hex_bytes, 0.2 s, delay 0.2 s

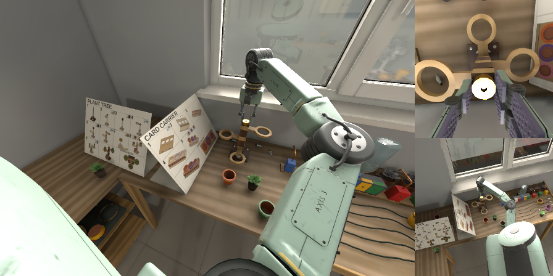R 178 352 558, 0 100 0, -90 0 43, 30. Base. Camera 573, 0 64 77, 100 0 0

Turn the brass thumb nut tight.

8008008007F480FD93D44800800800
